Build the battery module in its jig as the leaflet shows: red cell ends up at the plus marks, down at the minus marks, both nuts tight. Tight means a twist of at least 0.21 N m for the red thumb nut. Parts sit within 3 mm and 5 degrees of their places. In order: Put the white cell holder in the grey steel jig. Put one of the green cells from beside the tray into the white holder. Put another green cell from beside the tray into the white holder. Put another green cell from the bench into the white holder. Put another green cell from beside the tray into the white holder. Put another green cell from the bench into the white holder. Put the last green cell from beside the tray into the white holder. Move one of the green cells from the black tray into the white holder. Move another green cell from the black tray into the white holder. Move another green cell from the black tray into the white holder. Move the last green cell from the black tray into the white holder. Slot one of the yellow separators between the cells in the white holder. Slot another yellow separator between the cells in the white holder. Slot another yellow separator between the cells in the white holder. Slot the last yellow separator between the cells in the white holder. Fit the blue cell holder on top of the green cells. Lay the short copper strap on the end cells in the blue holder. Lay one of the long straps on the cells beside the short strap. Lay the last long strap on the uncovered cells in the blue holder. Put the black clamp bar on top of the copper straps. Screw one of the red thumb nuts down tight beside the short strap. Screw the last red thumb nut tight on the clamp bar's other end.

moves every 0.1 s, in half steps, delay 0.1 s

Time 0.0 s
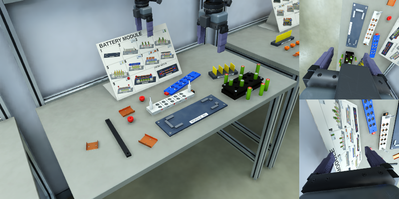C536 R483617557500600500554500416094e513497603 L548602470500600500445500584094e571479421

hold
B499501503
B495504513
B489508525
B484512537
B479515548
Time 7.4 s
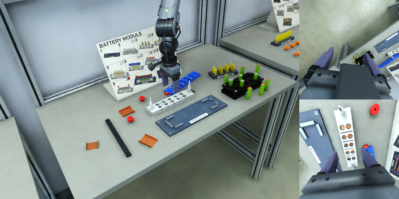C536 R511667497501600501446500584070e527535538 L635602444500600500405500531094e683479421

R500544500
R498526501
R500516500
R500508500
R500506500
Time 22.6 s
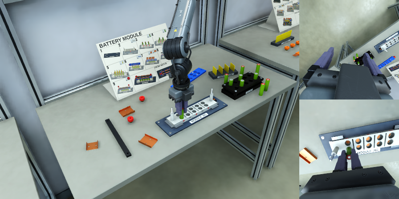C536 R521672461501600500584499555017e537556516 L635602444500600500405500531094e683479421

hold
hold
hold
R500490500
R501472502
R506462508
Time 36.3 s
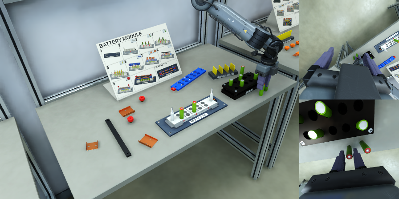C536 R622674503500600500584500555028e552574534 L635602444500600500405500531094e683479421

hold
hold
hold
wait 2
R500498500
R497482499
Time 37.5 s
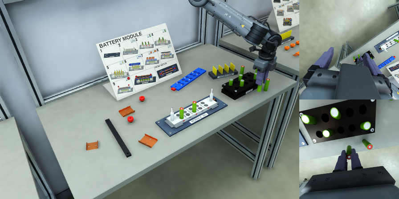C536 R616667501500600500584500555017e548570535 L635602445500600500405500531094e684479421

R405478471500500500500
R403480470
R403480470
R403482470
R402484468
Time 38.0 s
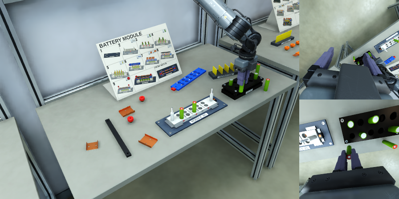C536 R591660493500600500583500555017e537556536 L635602444500600500405500531094e683479421

R402486468
R402486468
R403486470
R413488474
R427496478
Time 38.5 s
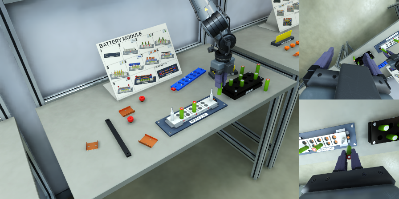C536 R563656484500600500584500555017e530544537 L635602444500600500405500531094e683479421

R450514485
R471530490
R488538495
R496536500
R500526500
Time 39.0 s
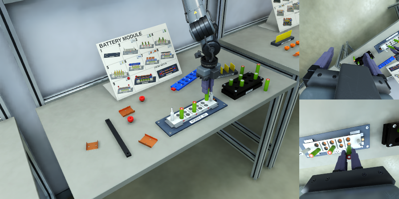C536 R551661480501600500584500555017e531545536 L635602444500600500405500531094e683479421

R501516502
R500510500
R500506500
hold
hold
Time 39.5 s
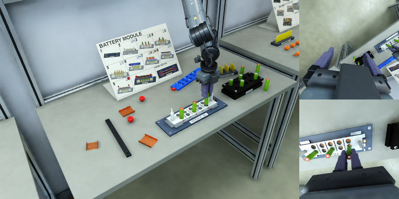C536 R551666480500600500584500555017e532548535 L635602444500600500405500531094e683479421

R500508500
R500516500
R503518501
R500516500499498503500
R500516500
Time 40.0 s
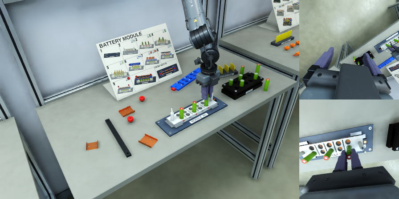C536 R551669480500600500584500555017e533550534 L635602444500600500405500531094e683479421

R500512500500500500500
R499506498
hold
R500500500e497496495
hold
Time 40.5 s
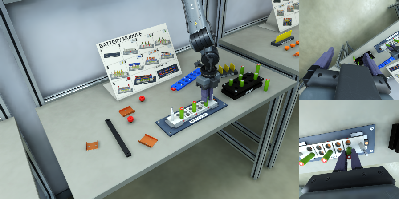C536 R551672480500600500583501555017e534551534 L635602444500600500405500531094e683479421

hold
R500500500500500500511
hold
hold
hold
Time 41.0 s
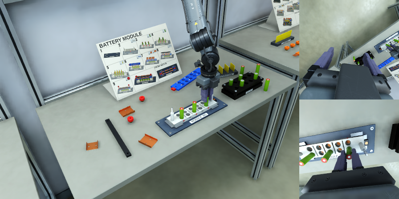C536 R551672480500600500583501555026e533551533 L635602444500600500405500531094e683479421

R500498500
R500482500
R501464502
R508450503
R519448506
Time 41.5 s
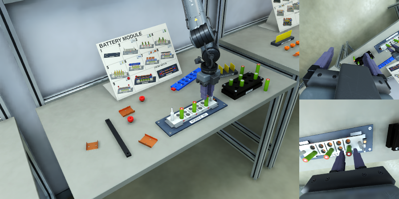C536 R551666481499600500583501555028e532548534 L635602444500600500405500531094e683479421

R538464515
R556480524
R578492531
R589498536
R596500537
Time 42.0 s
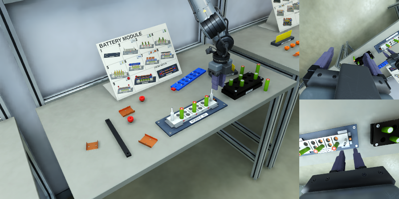C536 R566659486499600500583501555028e531545537 L635602444500600500405500531094e683479421

R598500536
R596500537
R596498537
R596498537
R596498537e529544495
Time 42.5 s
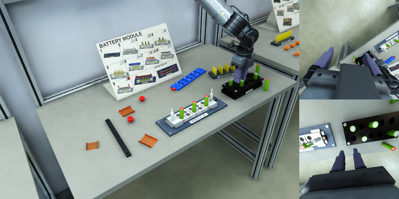C536 R593658497499600500583501555028e536554539 L635602444500600500405500531094e683479421

R596500537e532548493
R596500535499502498500
R596498537
R591498535
R574506528
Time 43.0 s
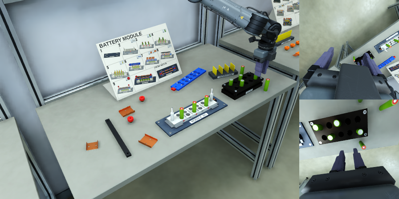C536 R620658507500600499584500555028e546567538 L635602445500600500405500531094e683479421

R553514521
R530522512e514516475
R514528506e506510472
R504524500e502504481
R500516500e502500490
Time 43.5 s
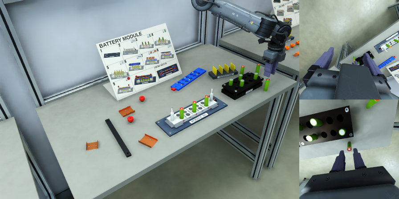C536 R631663511500600499584500555028e552574534 L635602444500600500405500531094e683479421

R500508500e501500493
R500506500e500500496
Re501500497
hold
hold
R500514500
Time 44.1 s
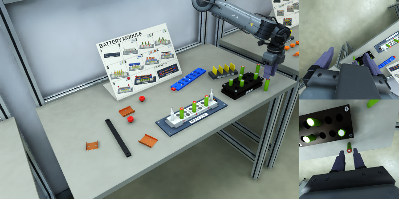C536 R631665511500600499584500555028e552574532 L635602444500600500405500531094e683479421

R499528503
R499534503
R500532500
R500524500
R500516500
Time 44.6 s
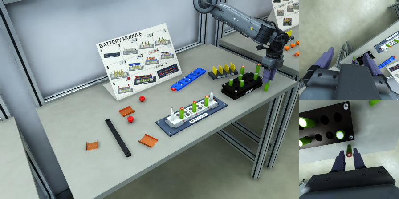C536 R631672512500600499584500555028e553575529 L635602444500600500405500531094e683479421

hold
hold
hold
R500502500502500499472
hold
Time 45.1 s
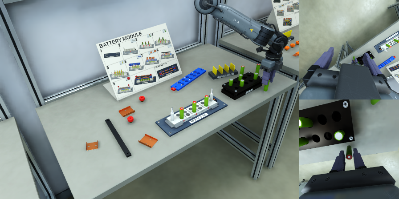C536 R631674512500600499584500555028e554576529 L635602444500600500405500531094e683479421

R500500500500500500500
R500500500
hold
hold
hold
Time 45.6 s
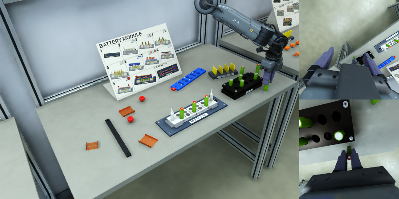C536 R631675512500600500584500555017e554576529 L635602444500600500405500531094e683479421

R500498500
R497480499
R491464495
R472462489
R453464481e469470513
R430468472e461460511
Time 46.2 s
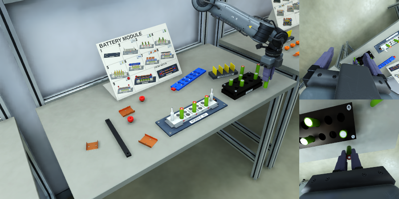C536 R628668511501600500584500555017e551573532 L635602444500600500405500531094e684479421

R413470465e453452510
R406472464e454446507
R403474461e455442504
R403480461
R403484461
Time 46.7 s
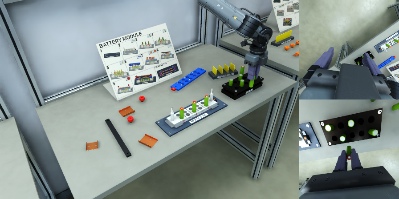C536 R605660501501600500584500555017e539559534 L635602444500600500405500531094e684479421

R403484461
R402484459
R403484461
R405484460
R402486459
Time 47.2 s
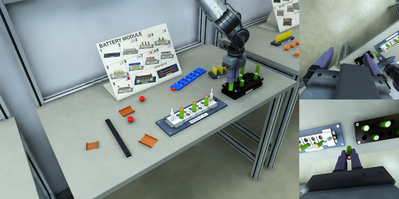C536 R577655490501600500584499555017e531545535 L635602444500600500405500531094e684479421

R400488460
R403490461498500501500
R402494459
R402498459
R402498459
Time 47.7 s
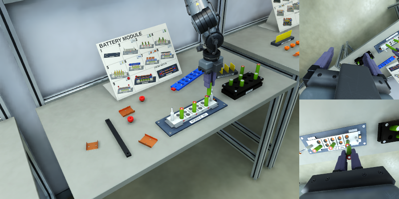C536 R550652479501600499584500555017e528538535 L635602445500600500405500531094e684479421

R403500461
R405500460
R417504467
R433510473e504510467
R458528483
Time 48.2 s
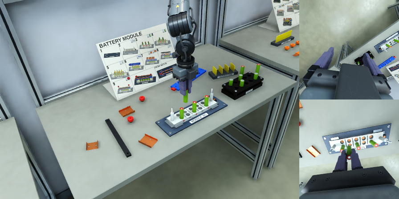C536 R524653468501600499584500555017e528540529 L635602444500600500405500531094e683479421

R478544491
R493550499
R500542500
R500528500
R500518500
